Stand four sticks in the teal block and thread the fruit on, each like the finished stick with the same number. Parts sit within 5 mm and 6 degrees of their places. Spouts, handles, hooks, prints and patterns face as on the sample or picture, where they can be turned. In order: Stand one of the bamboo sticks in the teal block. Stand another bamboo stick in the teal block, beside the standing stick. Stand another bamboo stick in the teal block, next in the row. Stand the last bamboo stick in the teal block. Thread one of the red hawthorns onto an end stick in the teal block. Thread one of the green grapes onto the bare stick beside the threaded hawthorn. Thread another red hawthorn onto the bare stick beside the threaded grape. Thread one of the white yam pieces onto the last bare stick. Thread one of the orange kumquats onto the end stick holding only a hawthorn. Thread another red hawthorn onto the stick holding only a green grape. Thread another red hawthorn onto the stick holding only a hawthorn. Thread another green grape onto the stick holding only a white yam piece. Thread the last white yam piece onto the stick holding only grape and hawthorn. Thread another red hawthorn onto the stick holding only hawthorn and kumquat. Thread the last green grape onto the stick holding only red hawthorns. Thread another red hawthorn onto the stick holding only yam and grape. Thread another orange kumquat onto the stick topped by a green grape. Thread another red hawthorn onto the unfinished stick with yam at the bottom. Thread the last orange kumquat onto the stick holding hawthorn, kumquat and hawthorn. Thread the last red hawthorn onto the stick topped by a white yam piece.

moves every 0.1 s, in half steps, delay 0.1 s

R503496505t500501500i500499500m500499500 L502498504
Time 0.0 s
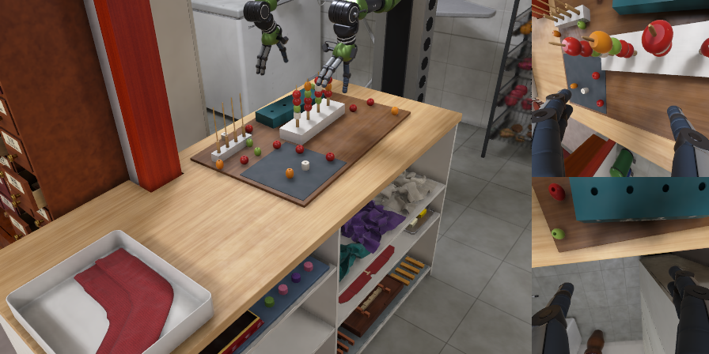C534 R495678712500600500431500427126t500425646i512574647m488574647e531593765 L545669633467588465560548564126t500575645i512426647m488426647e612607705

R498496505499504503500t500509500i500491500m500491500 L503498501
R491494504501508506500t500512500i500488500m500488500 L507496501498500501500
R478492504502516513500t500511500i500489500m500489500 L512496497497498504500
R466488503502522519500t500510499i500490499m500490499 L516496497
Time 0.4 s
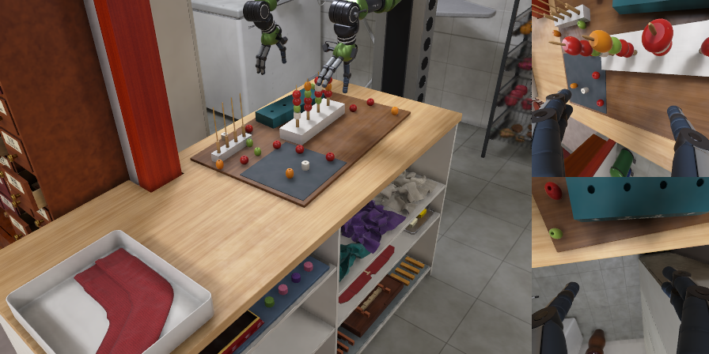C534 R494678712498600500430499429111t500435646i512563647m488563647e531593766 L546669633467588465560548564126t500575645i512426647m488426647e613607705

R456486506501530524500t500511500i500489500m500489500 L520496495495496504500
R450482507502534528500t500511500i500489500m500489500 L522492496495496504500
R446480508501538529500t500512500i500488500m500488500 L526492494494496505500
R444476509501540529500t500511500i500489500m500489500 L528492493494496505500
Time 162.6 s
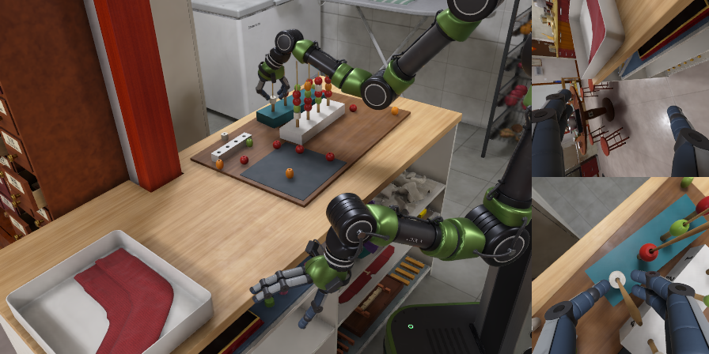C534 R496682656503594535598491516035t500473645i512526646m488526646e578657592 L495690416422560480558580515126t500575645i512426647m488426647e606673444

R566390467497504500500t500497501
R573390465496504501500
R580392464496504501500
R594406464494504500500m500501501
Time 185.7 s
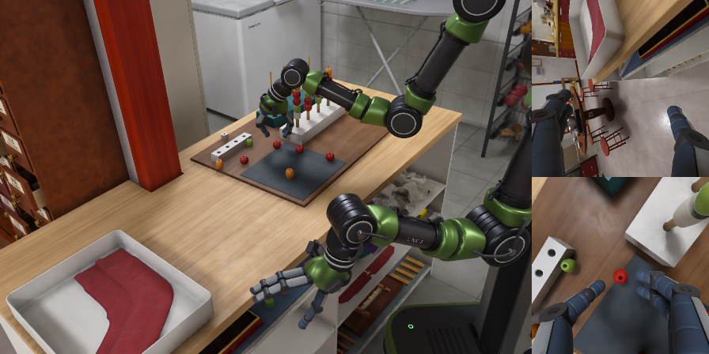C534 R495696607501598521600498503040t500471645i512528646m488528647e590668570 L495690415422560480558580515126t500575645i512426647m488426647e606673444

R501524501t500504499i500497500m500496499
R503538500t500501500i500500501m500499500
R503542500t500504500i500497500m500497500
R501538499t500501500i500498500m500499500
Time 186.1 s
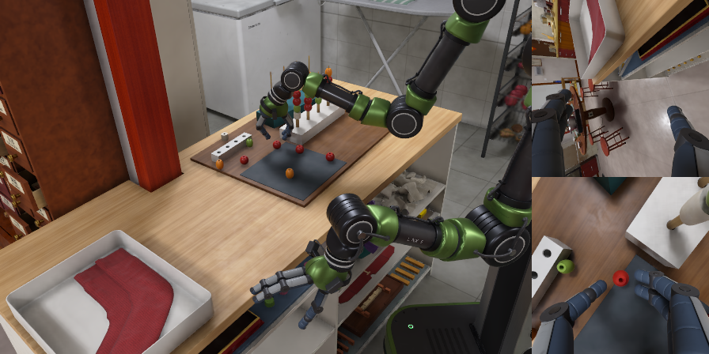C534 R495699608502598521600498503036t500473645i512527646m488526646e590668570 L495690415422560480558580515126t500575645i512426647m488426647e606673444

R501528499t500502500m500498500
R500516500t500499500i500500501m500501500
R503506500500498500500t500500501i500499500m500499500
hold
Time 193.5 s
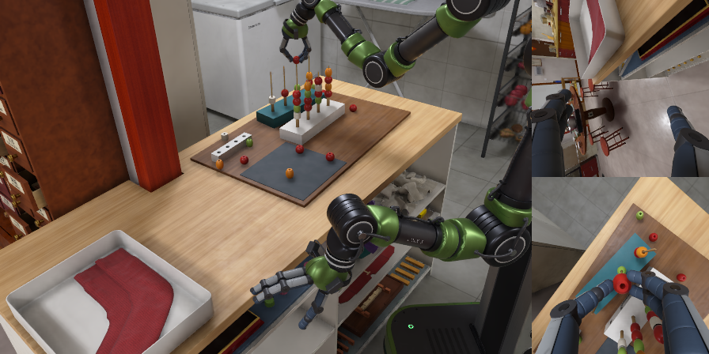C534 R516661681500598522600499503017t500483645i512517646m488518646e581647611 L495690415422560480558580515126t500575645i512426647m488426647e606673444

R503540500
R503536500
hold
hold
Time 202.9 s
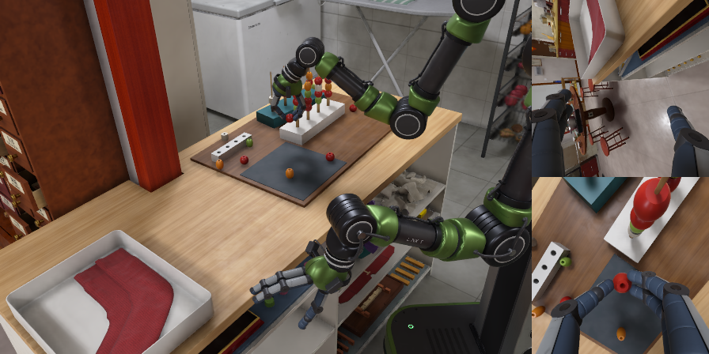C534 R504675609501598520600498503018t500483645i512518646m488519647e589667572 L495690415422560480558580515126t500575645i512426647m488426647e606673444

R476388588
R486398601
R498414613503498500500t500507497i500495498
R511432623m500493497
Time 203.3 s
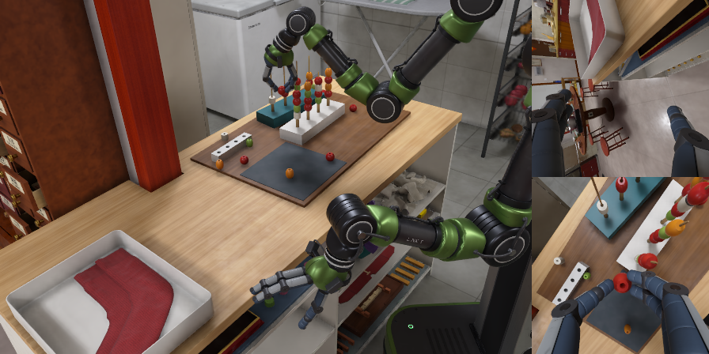C534 R500658625501598520600498503018t500483646i512517646m488519647e576659584 L495690415422560480558580515126t500575645i512426647m488426647e606673444

R526456631
R536476635
R538490635t500508497
R538496632
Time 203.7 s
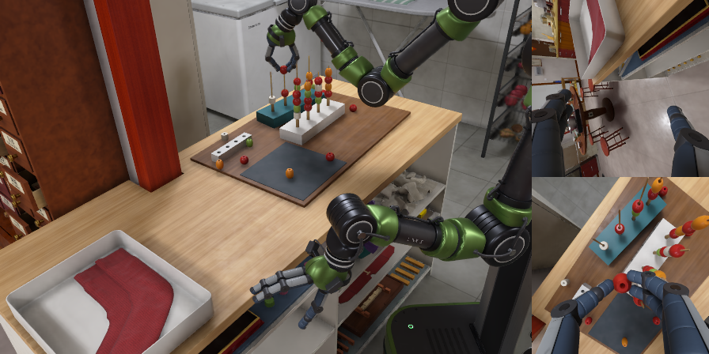C534 R504653644501598521600498504017t500483645i512517646m488519646e574654593 L495690415422560480558580515126t500575645i512426647m488426647e606673444

R531498617m500493498
R519498595i500494498
R511498564
R505496532
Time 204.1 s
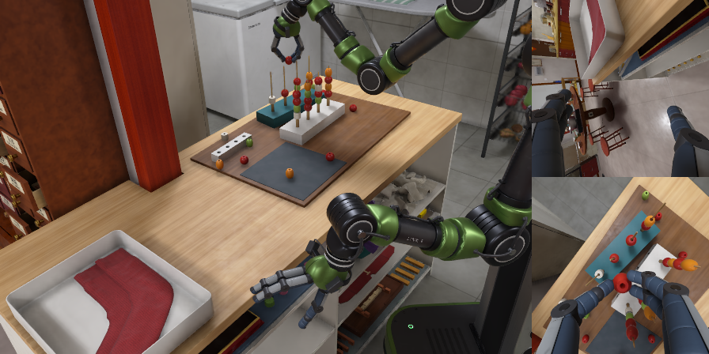C534 R509653664501598521600498504017t500483645i512517646m488519646e576649603 L495690416422560480558580515126t500575645i512426647m488426647e606673444

hold
hold
hold
hold
hold
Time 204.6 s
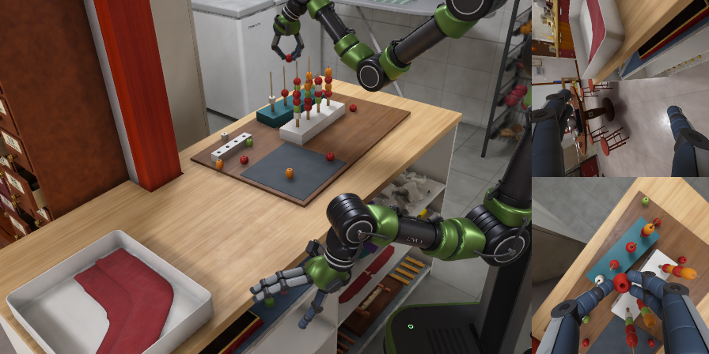C534 R509653667501598521600498504017t500483645i512517646m488519646e576648606 L495690416422560480558580515126t500575645i512426647m488426647e606673444

hold
R501498496
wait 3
R499498501
R492500506
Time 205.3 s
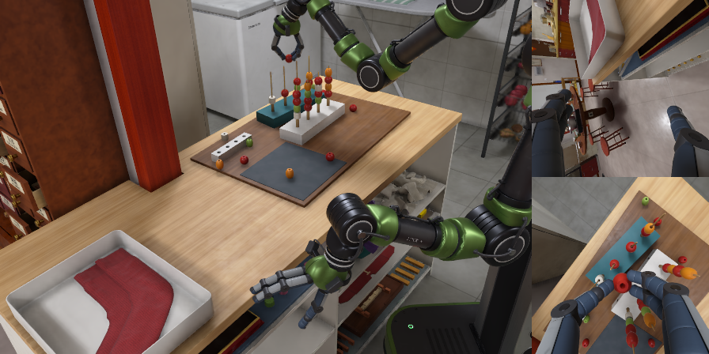C534 R509653666501598521600498504017t500483645i512517646m488519646e576648605 L495690416422560480558580515126t500575645i512426647m488426647e606673444

R485502513499500501500
R478504517
R480508517
R485510513
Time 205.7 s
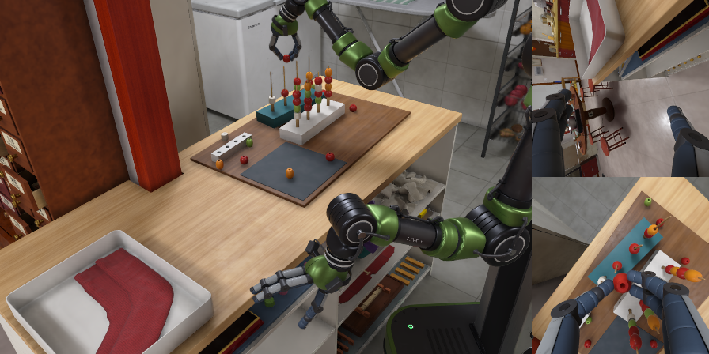C534 R506654669501598521600498504017t500483645i512517646m488519646e574645607 L495690416422560480558580515126t500575645i512426647m488426647e606673444

R492512506
R499514501
R501514499
R503518497
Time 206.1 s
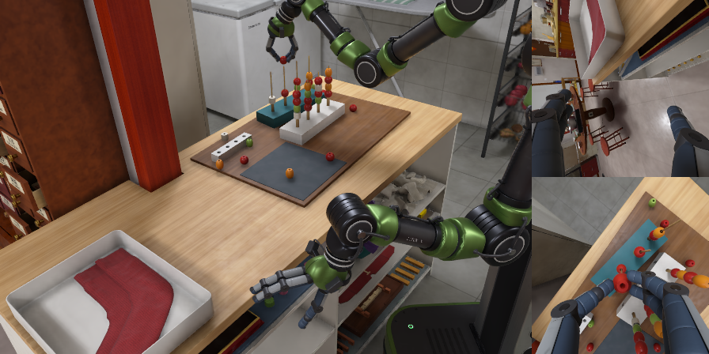C534 R504656670501598521600498504017t500483645i512517646m488519646e574645607 L495690416422560480558580515126t500575645i512426647m488426647e606673444

R503520497
R503524497
R503532497
R503542497
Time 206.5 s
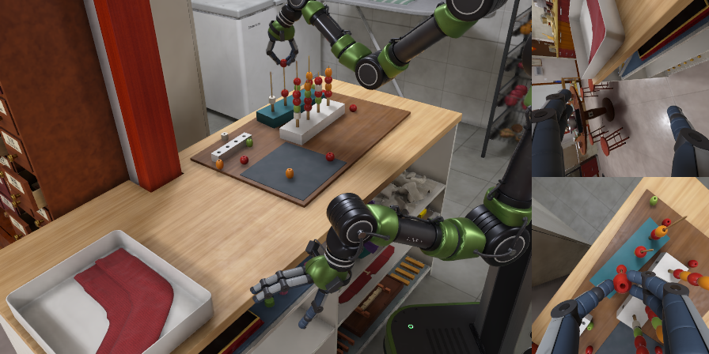C534 R504659670500598521600499504017t500484645i512517646m488519646e575647606 L495690415422560480558580515126t500575645i512426647m488426647e606673444

R501556499
R503568500
R503576500
R503578500
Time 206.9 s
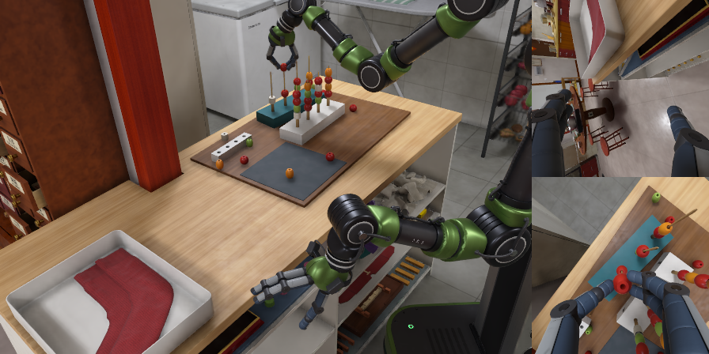C534 R504665670500598522600499504017t500484644i512517645m488519646e577649604 L495690415422560480558580515126t500575645i512426647m488426647e606673444

R503578500
R503578500
R504574499
R504572499
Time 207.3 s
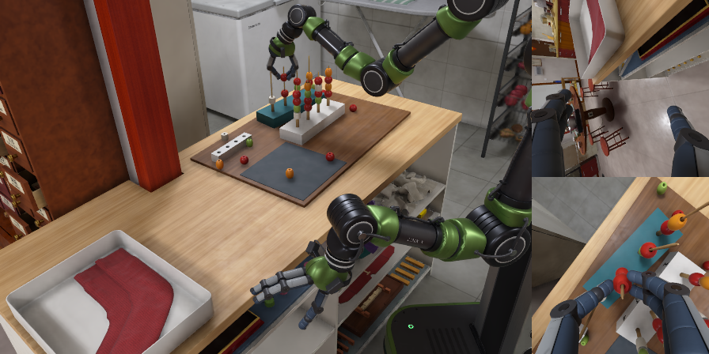C534 R503675670500598522600499504017t500484644i512517645m488519646e579652602 L495690415422560480558580515126t500575645i512426647m488426647e606673444

R504562499
R506550500
hold
hold
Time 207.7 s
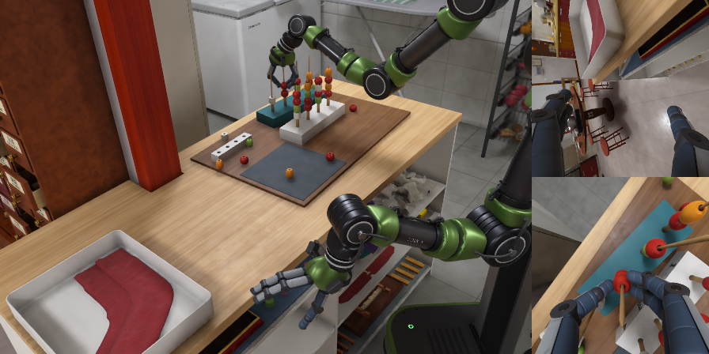C534 R504682670500598522600499504017t500484644i512517645m488519646e580653601 L495690415422560480558580515126t500575645i512426647m488426647e606673444

R504522499
R504520499
hold
hold
R504512499t500504499i500497500m500497500
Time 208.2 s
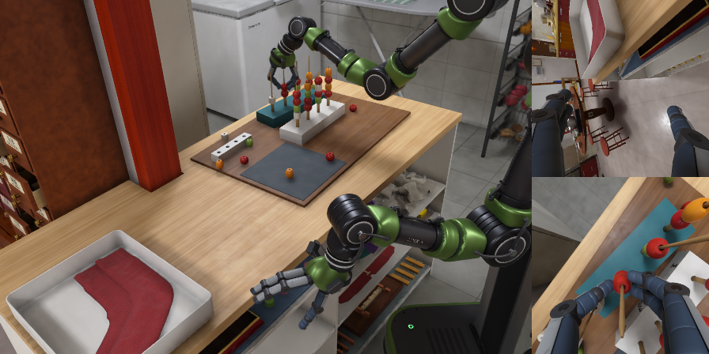C534 R504682670500598522600499504017t500484644i512517645m488518646e580653601 L495690415422560480558580515126t500575645i512426647m488426647e606673444

R504504499t500499500i500499500m500499500
R503500500t500499500i500501500m500501500
R503494500t500498500i500503500m500503500
R503480500t500497500i500504500m500504500
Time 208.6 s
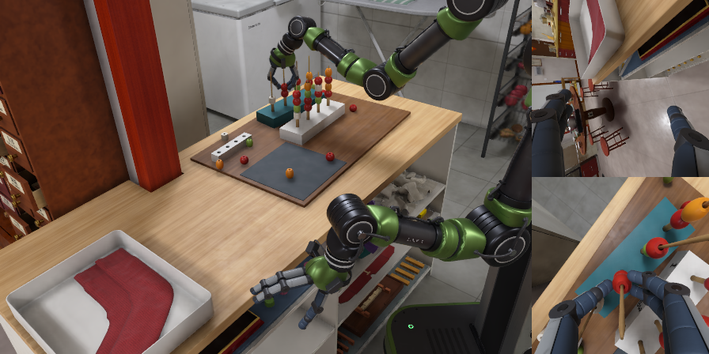C534 R504682670501598521600499504020t500481645i512519646m488520646e580653601 L495690415422560480558580515126t500575645i512426647m488426647e606673444

R501458499501498501500t500491500i500509500m500509500
R500426497504492501500t500490500
R499400496506486500500m500505500
R491382489507482501500t500496501i500503501
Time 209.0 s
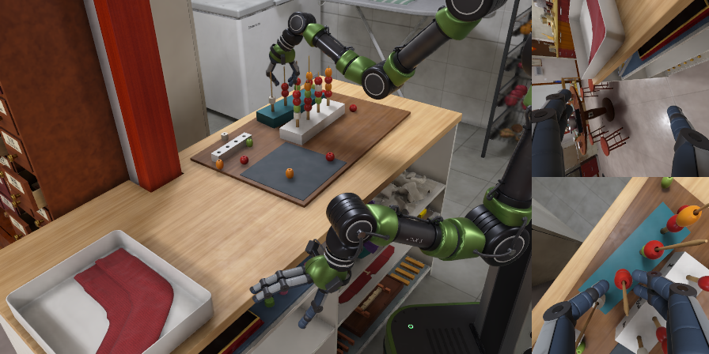C534 R504675670500598522600499506037t500473645i512527646m488528646e578651603 L495690416422560480558580515126t500575645i512426647m488426647e606673444

R486380478507480501500
R473398454509478503500
R462424430510478501500
R451460404510476501500
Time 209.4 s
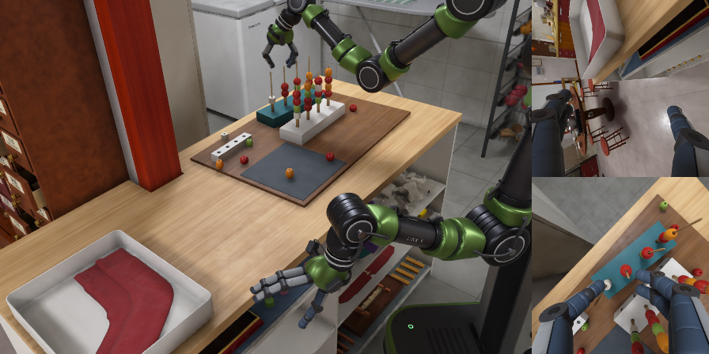C534 R500656666496596526598499518041t500470646i512529647m488528646e574647604 L495690416422560480558580515126t500575645i512426647m488426647e606673444

R445490387510474501500
R443520380511472503500
R442540385511472503500
R448566399511472503500
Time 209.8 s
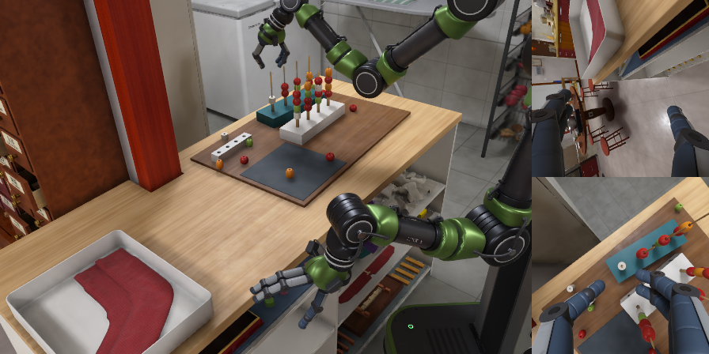C534 R491655648491594531595498532041t500470646i512529647m488528646e571651594 L495690415422560480558580515126t500575645i512426647m488426647e606673444

R452586414511474503500
R460602424511474503500
R464610425511474503500
R467610423510474504500
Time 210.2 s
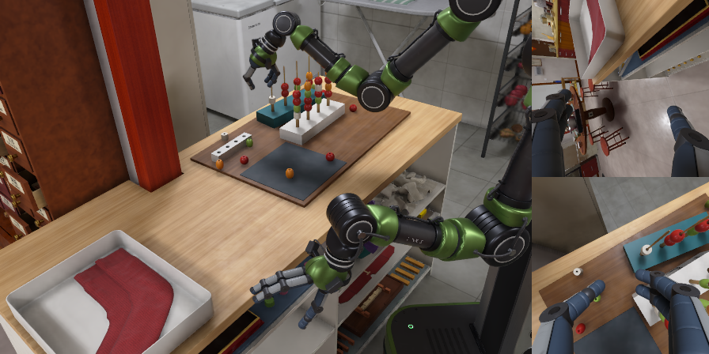C534 R482669634485592536589497546041t500470646i512529647m488528646e575658584 L495690415422560480558580515126t500575645i512426647m488426647e606673444

R466606417510474504500
R468600416509476503500
R469592420509480503500
R477576435506484503500
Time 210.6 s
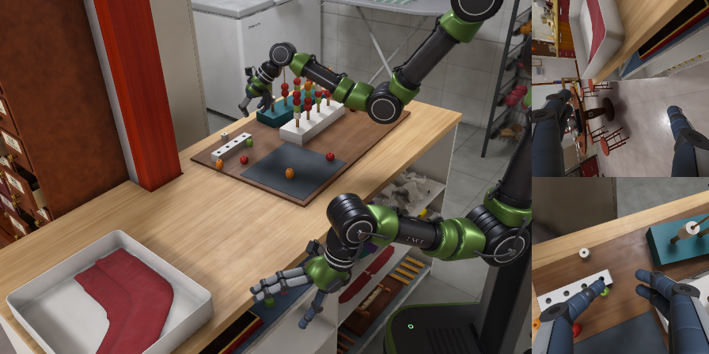C534 R477685622479590538582495557041t500470646i512529647m488528646e579661578 L495690415422560480558580515126t500575645i512426647m488426647e606673444

R485558452504490501500
R493536473501494501500
R497516486
hold
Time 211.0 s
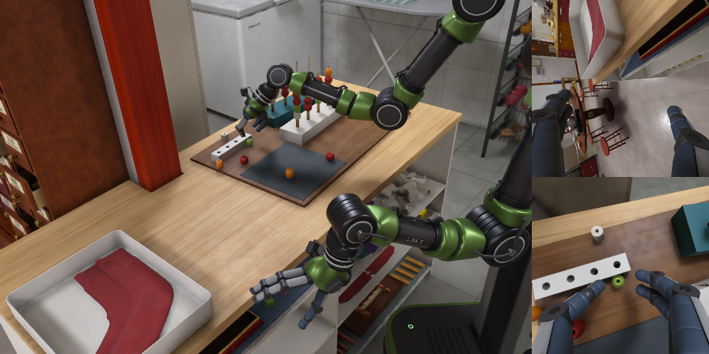C534 R473697613475589539578494563041t500470646i512529647m488528646e581664574 L495690415422560480558580515126t500575645i512426647m488426647e606673444

R501498499
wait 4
R503498503
hold
hold
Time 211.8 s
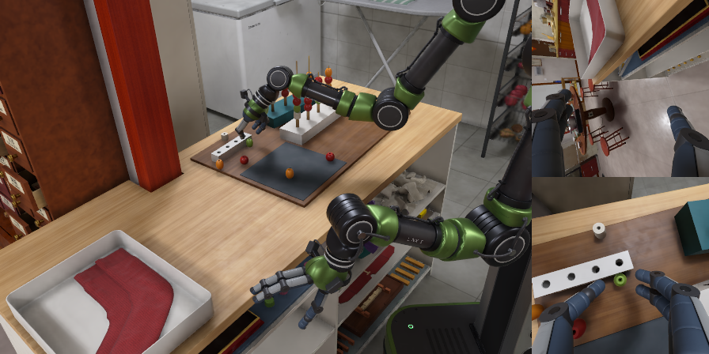C534 R473697613475589539578494563041t500470646i512529647m488528646e581664574 L495690415422560480558580515126t500575645i512426647m488426647e606673444

hold
hold
R500510500t500506500i500495500m500496501
R499524499501500501500
R499538499i500495500m500495500
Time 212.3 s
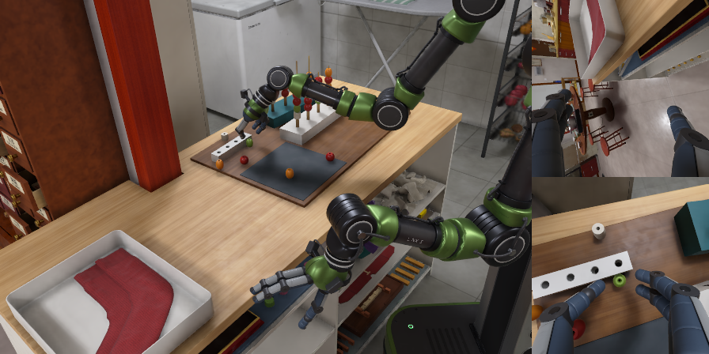C534 R473698613475589539578494563037t500473646i512527647m488527647e581664574 L495690415422560480558580515126t500575645i512426647m488426647e606673444

R501542499t500504499i500497499m500497499
R501536499t500501500i500498500
R501528499i500499500m500499500
hold
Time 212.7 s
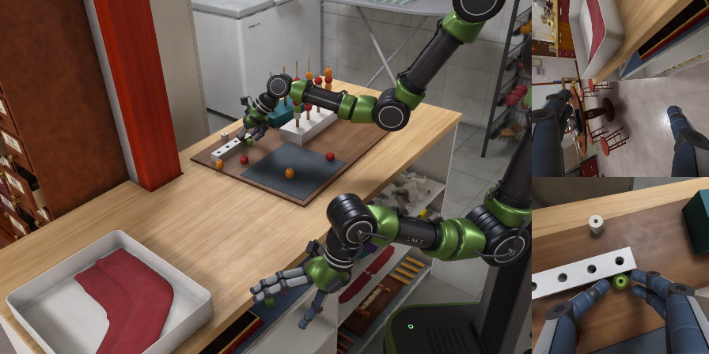C534 R472704613475588540578494563029t500477645i512523646m488523646e582664573 L495690415422560480558580515126t500575645i512426647m488426647e606673444

R503508500
hold
hold
hold
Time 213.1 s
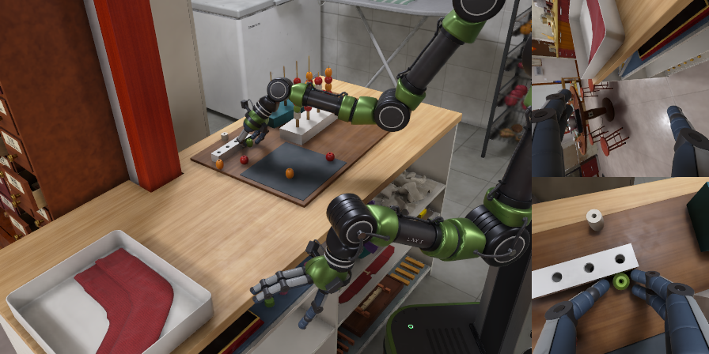C534 R473706613474588540578494563029t500476646i512523647m488523647e582664573 L495690415422560480558580515126t500575645i512426647m488426647e606673444

Rt500505500i500496500m500496500
Rt500506500i500495500m500495500
Rt500506500i500495500m500495500
Rt500506500i500495500m500495500
Rt500506500i500495500m500495500
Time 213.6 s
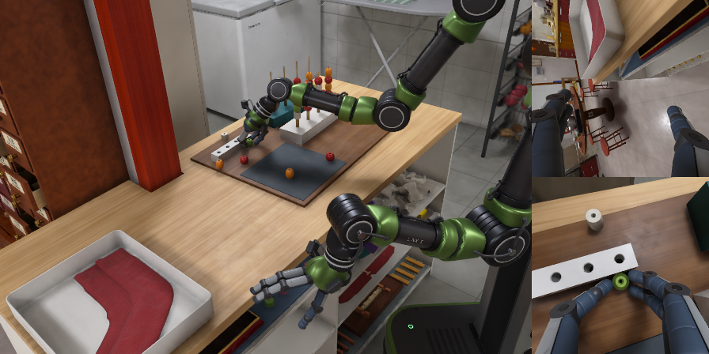C534 R473706613474588539578494563019t500482646i512518647m488518647e582664573 L495690415422560480558580515126t500575645i512426647m488426647e606673444

Rt500501500i500500499m500495500
R501498499i500500499m500495500
Rm500498500
Rt500507498i500496499m500499499
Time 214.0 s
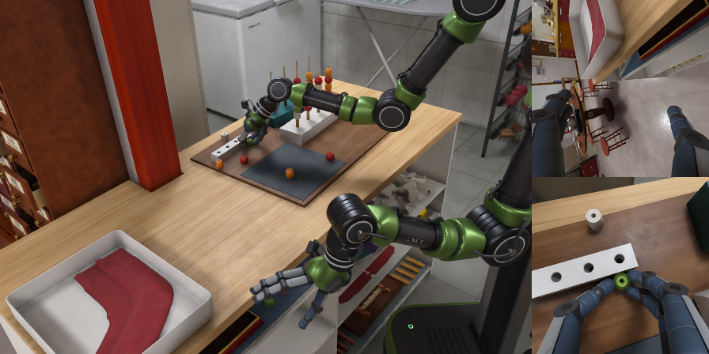C534 R473706613474588540578494563016t500483646i512518647m488514647e582664573 L495690415422560480558580515126t500575645i512426647m488426647e606673444

Rt500509497i500494499m500498498
R504496499t500507498i500495500m500498499
R507484496i500494499m500496499
R513470493
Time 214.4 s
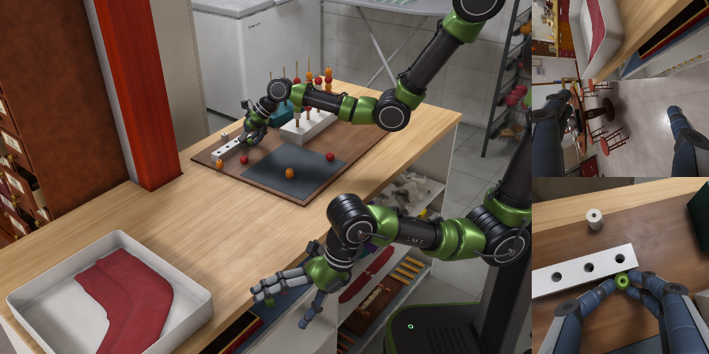C534 R473706613474588539578494563013t500486645i512518647m488514646e582664573 L495690415422560480558580515126t500575645i512426647m488426647e606673444

R516452501500502503500
R519438515501504501500t500505498i500494498
R523422539500508500500
R530410558500512500500
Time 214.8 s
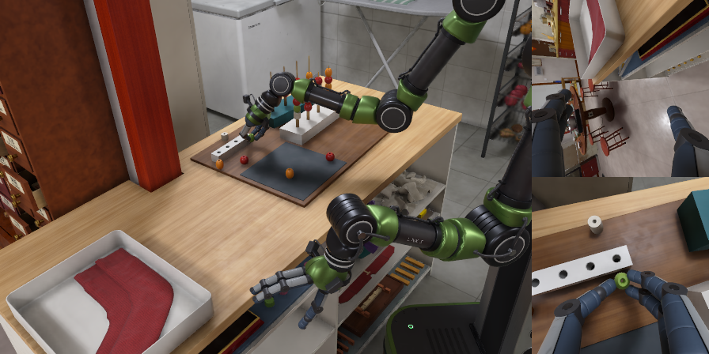C534 R475700613474588540578495562012t500486646i512517647m488513647e583665573 L495690415422560480558580515126t500575645i512426647m488426647e606673444

R539402572500514500500
R543402579500516500500i500493497
R545400580500518500500
R543398579500518500500
